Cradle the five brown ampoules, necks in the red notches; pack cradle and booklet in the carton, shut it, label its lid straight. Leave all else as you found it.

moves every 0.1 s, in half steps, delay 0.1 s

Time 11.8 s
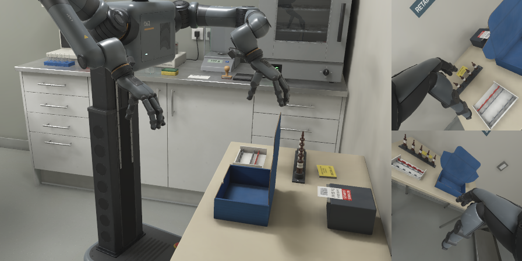C520 R466600549501600500586500448096t517487622i529606624m506607625r482607621e385494587 L563596591500600500415500552096t517513622i529394623m506393625r482393621e557539692

hold
Lm500502500
Lm500519499r501511502
Lm500544486r504542495
Li500501500m500556464r505564468
Lm500544457r504554450
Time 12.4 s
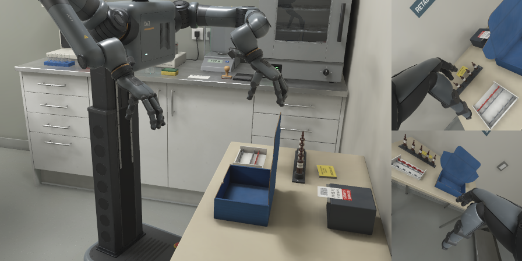C520 R466600549501600500586500448096t517487622i529606624m506607625r482607621e385494587 L563596591500600500415500552087t517513622i529394624m506424619r484420621e557539692

Lm500521467r501527455
hold
Lm500502493r500501492
Lm500500495r500500495
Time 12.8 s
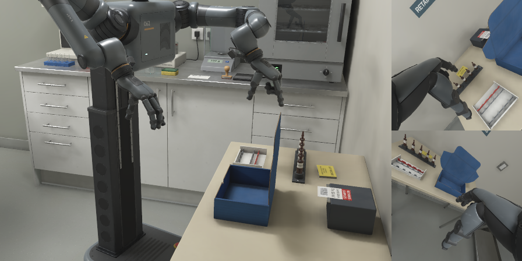C520 R466600549501600500586500448096t517487622i529606624m506607625r482607621e385494587 L563596591500600500415500552071t517513622i529395624m506456579r487461572e557539692

Rm500498500 Lr500499496
Rm500481499r501490501
Rm500456486r504458495
Ri500499500m500444464r505436468
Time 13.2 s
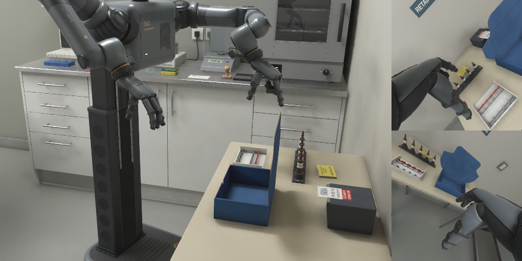C520 R467600549501600500586500448096t517487622i529606624m506596624r483601622e385494587 L563596591500600500415500552071t517513622i529395624m506456575r487460567e557539692

Rm500456457r504446448
Rm500479467r501474452
hold
Rm500498493r500500492
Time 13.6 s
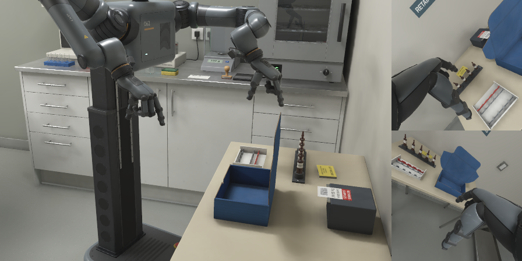C520 R466600549501600500586500448071t517487622i529605624m506544581r487540571e385494587 L563596591500600500415500552071t517513622i529395624m506456575r487460567e557539692

Rm500500495r500500497
R500494500 L500494500
R500482500e500482500 L500482500e500482500
R499464502e500464500 L500464500e500464500
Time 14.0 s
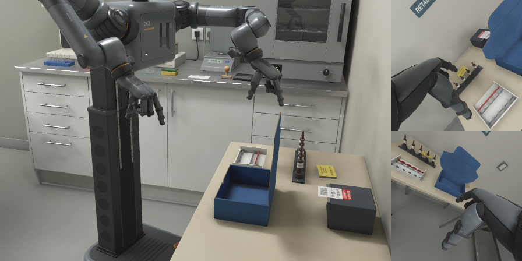C520 R467599549501600500586500448071t517487622i529605624m506544575r487540567e384494588 L563595590500600500415500552071t517513622i529395624m506456575r487460567e557539692

R499452502e499456504 L499452502e500454500
R499450502e495458507 L499448502e500454500
R500454500e497460503 L499454502e500458500
R500460500e500460500 L500460500e500460500
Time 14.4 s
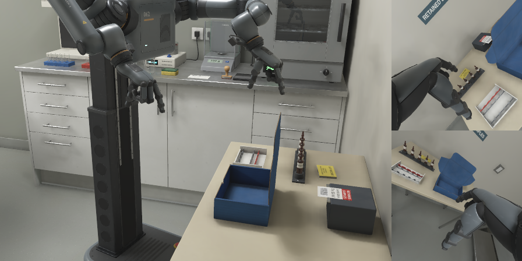C520 R467588549501600500586500448071t517487622i529605624m506544575r487540567e384485589 L563584591500600500415500552071t517513622i529395624m506456575r487460567e557530692

R500462500e501460498 L500464500e500462500
R500470500e505460491 L500470500e500464500
R500486500e507474488 L500486500e500478500
Re505492493 L500498500
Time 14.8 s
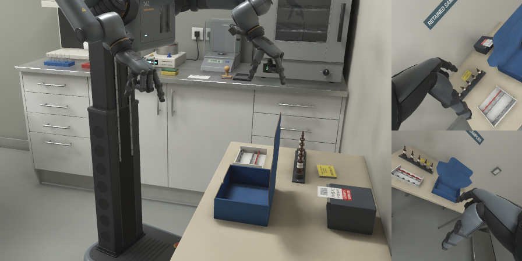C520 R466581549501600500586500448071t517487622i529605624m506544575r487540567e384477588 L563577591500600500415500552071t517513622i529395624m506456575r487460567e557521692

hold
hold
hold
hold
B500500495
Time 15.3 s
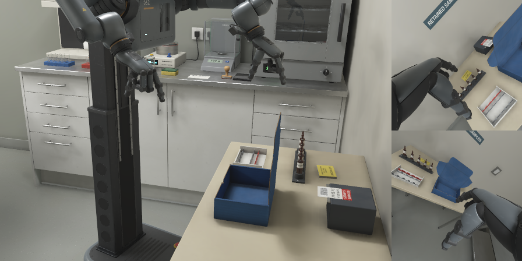C520 R467581549501600500586500448071t517487622i529605624m506544575r487540567e385476587 L563577591500600500415500552071t517513622i529395624m506456575r487460567e557520692

B500500487
B500500475
R496500499 L497500497 B500500465
B500500455
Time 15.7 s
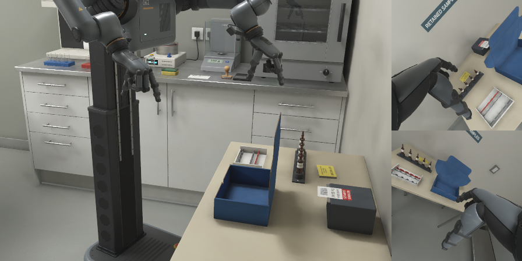C520 R462581549501600500584500445071t517487622i529605624m506544575r487540567e382475589 L560577587500600500417500555071t517513622i529395624m506456575r487460567e557520688

B500500447
B500500440
R498498499 L498498499 B500500434
B500500429
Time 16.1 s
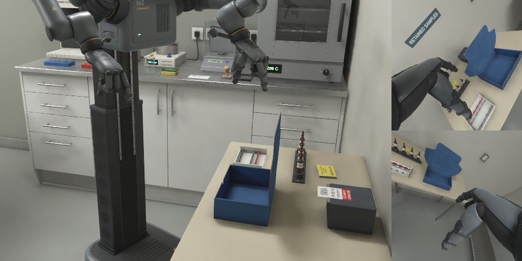C520 R438581547501600500573500431071t517487622i529605624m506544575r487540567e364476603 L541577566500600500428500569071t517513622i529395624m506456575r487460567e557520664

B500500424
B500500421
B500500420
B500500419
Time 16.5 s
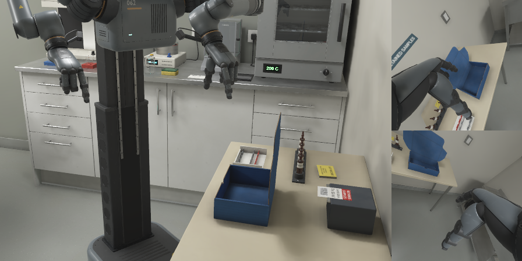C520 R412581549501600500558500418071t517487622i529605624m506544575r487540567e352476618 L517577548500600500443500582071t517513622i529395624m506456575r487460567e552520644

B500500420
B500500423
B500500427
R501500503 B500500432
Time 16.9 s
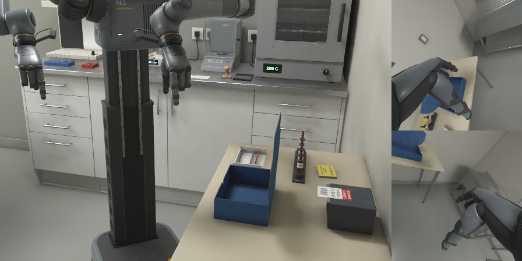C520 R382581560501600500537500407071t517487622i529605624m506544575r487540567e341476640 L484577534500600500464500593071t517513622i529395624m506456575r487460567e541520618

B500500439
B500500447
B500500455
R503498499 L504500501 B500500464
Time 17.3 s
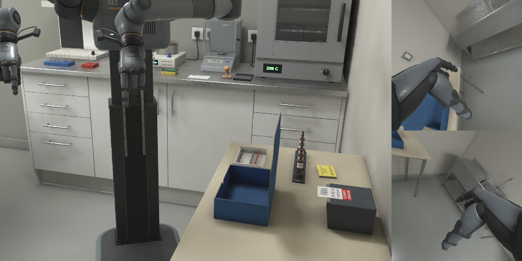C520 R361581573501600500518500402071t517487622i529605624m506544575r487540567e335476660 L455577528500600500482500598071t517513622i529395624m506456575r487460567e528520600

B500500473
R503500499 L504500499 B500500484
R504500499 L504500499 B500500494
B505500500
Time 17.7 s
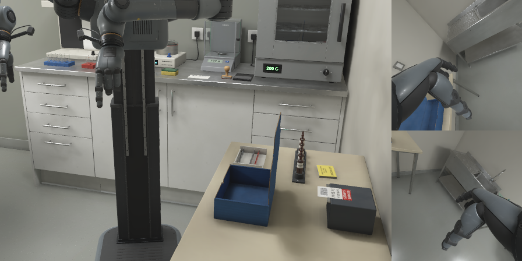C520 R352581580501600500509500400071t517487622i529605624m506544575r487540567e334476669 L442577527500600500491500600071t517513622i529395624m506456575r487460567e521520592

R503498499 B513500501
B522500500
B530500500
B538500500
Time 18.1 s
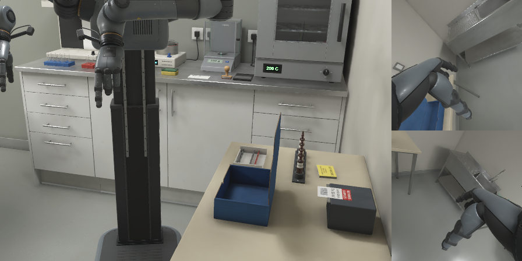C520 R353581576501600499509499400071t517487622i529605624m506544575r487540567e335476663 L443576523500600500491500600071t517513622i529395624m506456575r487460567e521520588

B545500500
B552500500
B557500500
B561500500
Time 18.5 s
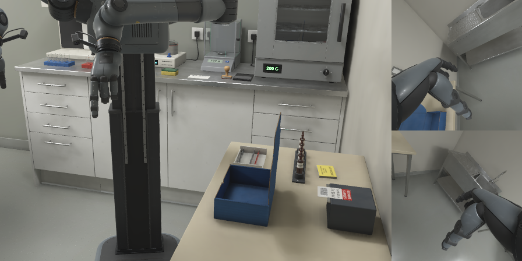C520 R354581556501600499509499400071t517487622i529605624m506544575r487540567e336476644 L445577503500600500491500600071t517513622i529395624m506456575r487460567e523520568

B564500500
B566500500
B566500500
B566500500
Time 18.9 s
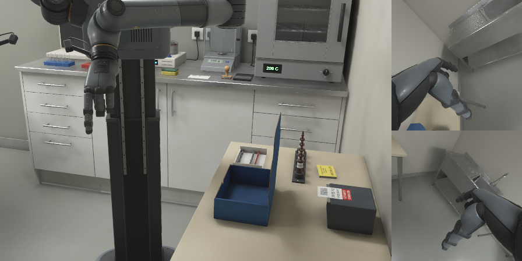C520 R357581528501600500510500400071t517487622i529605624m506544575r487540567e339476617 L448577475500600500491500600071t517513622i529395624m506456575r487460567e526520541

B564500500
B561500500
B556500500
B550500500
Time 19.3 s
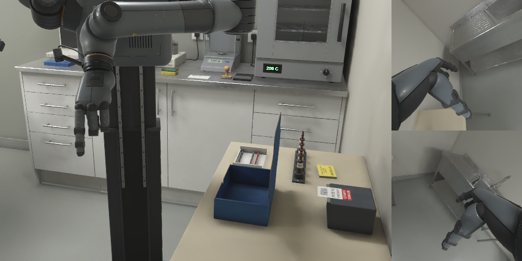C520 R360581500501600500510500400071t517487622i529605624m506544575r487540567e342476589 L451577447500600500491500600071t517513622i529395624m506456575r487460567e529520513

B544500500
B537500500
B530500500
B521500500
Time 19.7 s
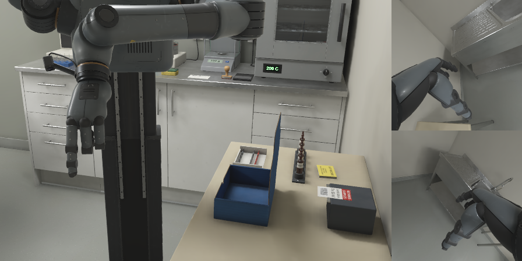C520 R362581478501600500510500400071t517487622i529605624m506544575r487540567e344476566 L453578426500600500491500600071t517513622i529395624m506456575r487460567e531520490

B511500500
B504500501
B500500507
B499500516
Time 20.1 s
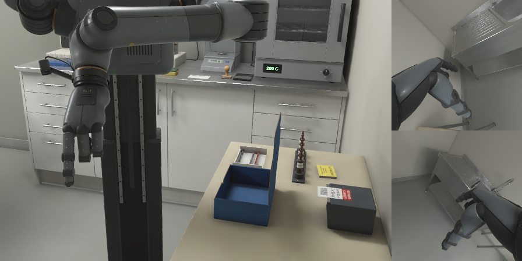C520 R363582474501600500510500400071t517487622i529605624m506544575r487540567e345476563 L453578421500600501491499600071t517513622i529395624m506456575r487460567e531520487

B500500528
R504500495 L506502496 B500500537
B500500546
B500500553
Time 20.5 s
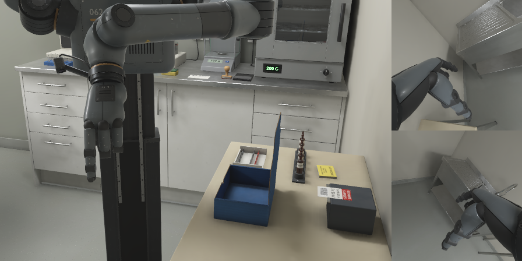C520 R370581469501600500517499401071t517487622i529605624m506544575r487540567e345476556 L464577423500600500484500599071t517513622i529395624m506456575r487460567e537520493

R504498501 L503498503 B500500560
B500500565
B500500571
B500500576
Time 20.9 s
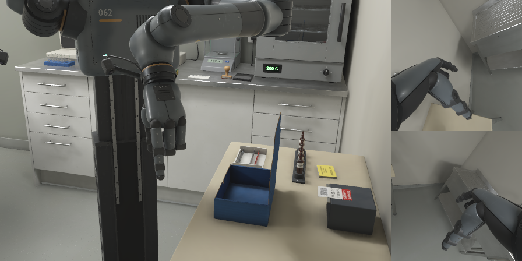C520 R390581456501600500534500406071t517487622i529605624m506544575r487540567e350475537 L491577427500600500467500594071t517513622i529395624m506456575r487460567e550520510

L503502499 B500500579
B500500581
B500500581
B500500581
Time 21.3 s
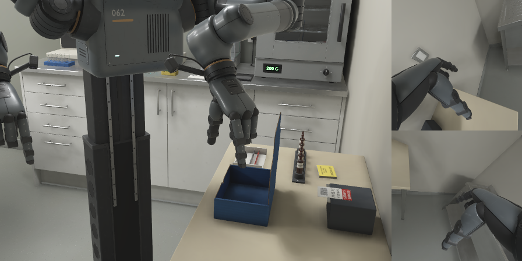C520 R419581445501600500555500416071t517487622i529605624m506544575r487540567e362475515 L524577441500600500446500584071t517513622i529395624m506456575r487460567e562520535

B500500580
B500500578
B500500573
B500500567
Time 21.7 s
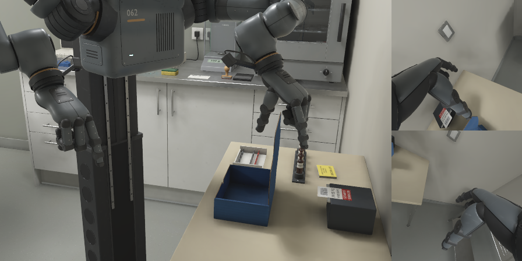C520 R454581441501600500575500434071t517487622i529605624m506544575r487540567e383475491 L556577465500600500425500566071t517513622i529395624m506456575r487460567e568520570

B500500561
B500500555
B500500547
R498500499 B500500538
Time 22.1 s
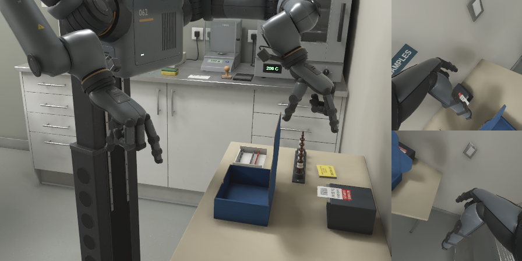C520 R476581444501600500585500447071t517487622i529605624m506544575r487540567e394475483 L572577484500600500416500553071t517513622i529395624m506456575r487460567e567520586

L496500499 B500500529
R496500499 L497500497 B500500520
B500500511
L497498497
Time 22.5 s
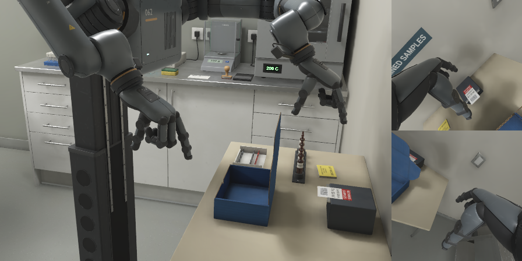C520 R488581447501600500589500455071t517487622i529605624m506544575r487540567e403475478 L580577496500600500411500545071t517513622i529395624m506456575r487460567e566520597

hold
R498500499
hold
hold
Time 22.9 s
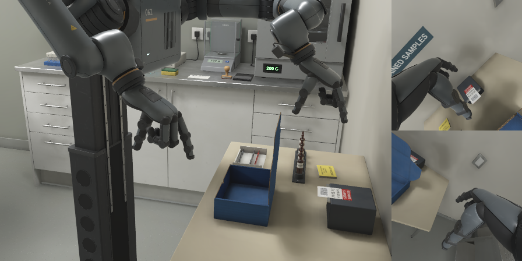C520 R488581447501600501590500456071t517487622i529605624m506544575r487540567e403476478 L580577496500600500411500545071t517513622i529395624m506456575r487460567e565520597

hold
hold
L494502500499500504500
L486506497497498508500
L480510497497498514500
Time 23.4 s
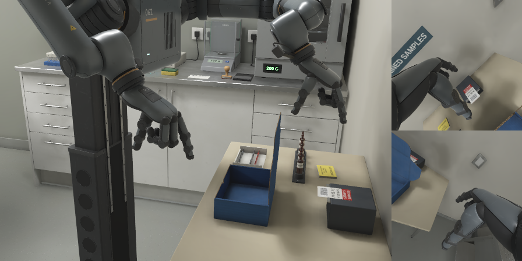C520 R488581447501600500590500456071t517487622i529605624m506544575r487540567e403476478 L579578496498600499410499544071t517513622i529395624m506456575r487460567e566521597

L470514496494496521500
L462516495492496527500
L452518491491494531500
L446516491491492537500
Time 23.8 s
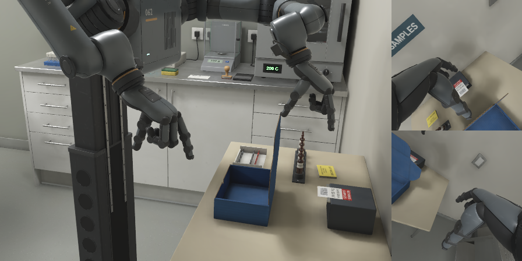C520 R488581447501600500590500456071t517487622i529605624m506544575r487540567e403476478 L571581494481598494411485542071t517513622i529395624m506456575r487460567e565524597

L438514488490490545500
L433506486488490551500e497536509
L429498485487488555500e495536507
L429490485485484560500e494542511
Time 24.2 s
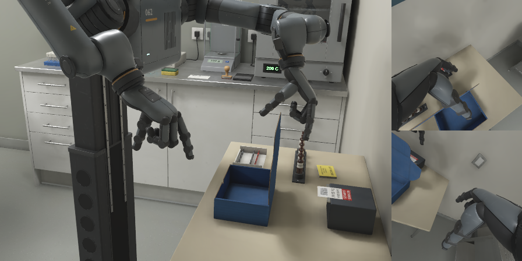C520 R488581447501600500590500456071t517487622i529605624m506544575r487540567e403476478 L556582491450585484417459538071t517513622i529395624m506456575r487460567e565532598

L431478484485482567500
L438466484484480573500
L449454482485478577500e485556514
L464444483485474582500e481558517
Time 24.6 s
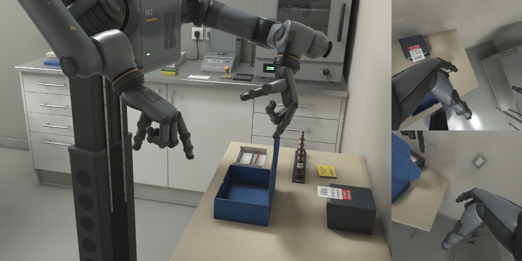C520 R488581447501600500590500456071t517487622i529605624m506544575r487540567e403476478 L539573486416541464448422534071t517513622i529395624m506456575r487460567e562545601

L482436485486472586500e476562519
L497442486491466595500e472564518
L505454481500458602500e470562519
L521452476490454592500e468562525
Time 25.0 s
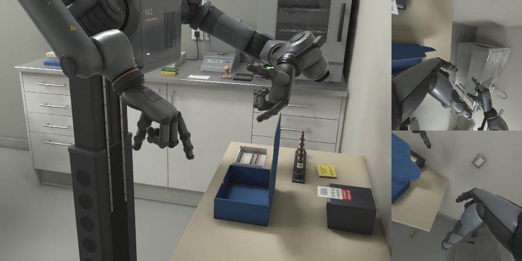C520 R488581447501600500590500456071t517487622i529605624m506544575r487540567e403475478 L538560482418486444493406533071t517513622i529395624m506456575r487460567e558555604

L543434479469452563500e467556533
L565420496456446535500e469548540
L583416517456440522500e469544544
L597424537462436518500e466542547
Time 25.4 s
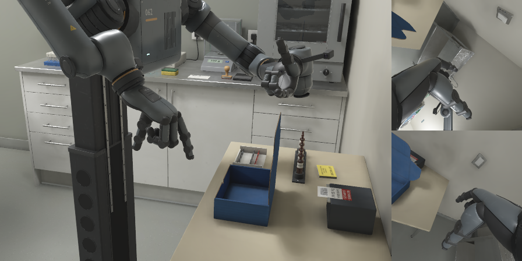C520 R488581447501600501590500456071t517487622i529605624m506544575r487540567e403476478 L550543479458442430515420557071t517513622i529395624m506456575r487460567e551566610

L608438554468432518500e462542546
L615456571475430521500e458540546
L615474588484428522500e455538548
L612492602491428524500e453534547
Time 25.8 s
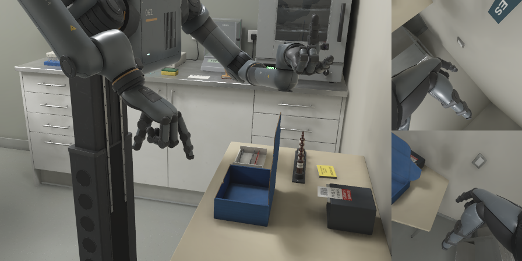C520 R488581447501600501590500456071t517487622i529605624m506544575r487540567e403476478 L576531492503425434492434575071t517513622i529395624m506456575r487460567e544574620

L604510614499430527500e450532544
L594526627506432530500e448530545
L588540640507440545500e451522546
L582536633485460571500
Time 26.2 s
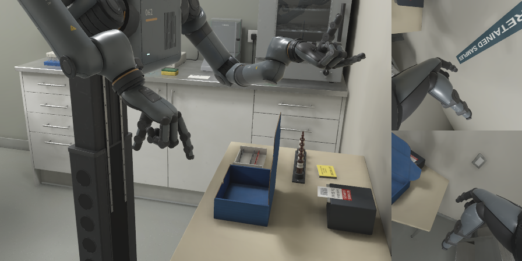C520 R488581447501600501590500456071t517487622i529605624m506544575r487540567e403476478 L600535519550432447472429564071t517513622i529395624m506456575r487460567e534581631

L567522609457482589500
L547510581442492592500e497488531
L528506559440498589500e504484531
L509504546443500588500e504482529
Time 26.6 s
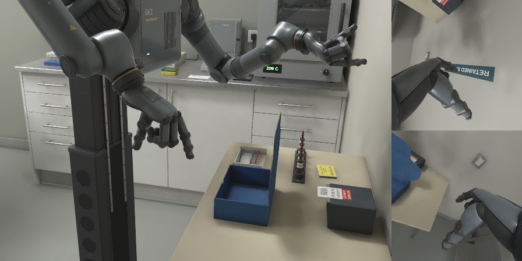C520 R488581447501600500590500456071t517487622i529605624m506544575r487540567e403476478 L614541542590466471506445583071t517513622i529395624m506456575r487460567e530580640

L491504537446502585500e502482530
L482508534455504579500
L482528544467502569500e480496531
L490558569482500555500e454510534
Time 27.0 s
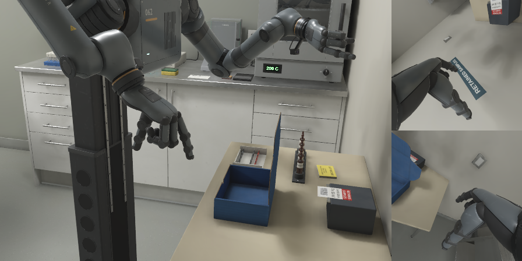C520 R488581447501600501590500456071t517487622i529605624m506544575r487540567e403476478 L612545550595514473528491596071t517513622i529395624m506456575r487460567e530576647

L495582590493498544500e432518535
L490584598495498537500e421518536
L480576597496500530500e420514533
L472566590495500526500e423508530
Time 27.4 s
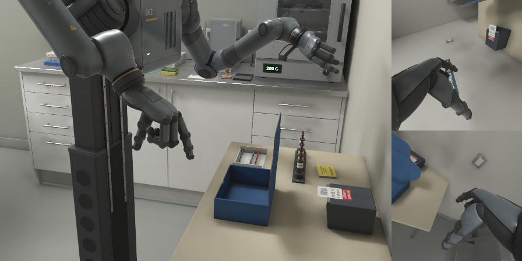C520 R488581447501600501590500456071t517487622i529605624m506544575r487540567e403476478 L610563570586542472527507596071t517513622i529395624m506456575r487460567e516579655

L468556584496500522500e429502527
L466546577495502519500e434498525
L466536571494502517500e439494521
L466528564495500513500
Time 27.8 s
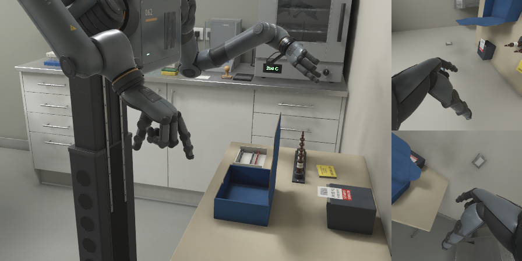C520 R488581447501600501590500456071t517487622i529605624m506544575r487540567e403476478 L602574587578554469527516595071t517513622i529395624m506456575r487460567e500580661

L466520558496500511500
L467514552495500509500
L469510544495500507500e459488515
L474508537496502505500e467486516
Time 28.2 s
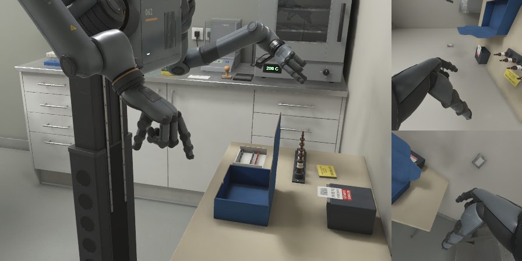C520 R488581447501600500590500456071t517487622i529605624m506544575r487540567e403476478 L594579600574558467525522594071t517513622i529395624m506456575r487460567e488579664

L478504530499502504500e473488510
L483504524499500504500e477492505
L488502515497500503500e483494505
L492500510
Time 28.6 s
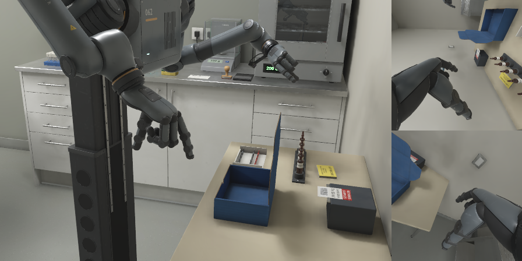C520 R488581447501600500590500456071t517487622i529605624m506544575r487540567e403476478 L589580606572559465525525594071t517513622i529395624m506456575r487460567e480576666

hold
L499500502
hold
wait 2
L500524500t500495502i499510502
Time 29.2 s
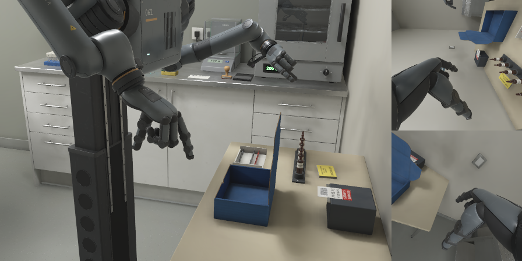C520 R488581447501600500590500456071t517487622i529605624m506544575r487540567e403476478 L589580607572559465525525593071t517513622i529395624m506456575r487460567e479576666

L500552500t500489502i499516502
L500582500i499515501
L502604501t500490501i499511500
L500618500t500489500i499510500
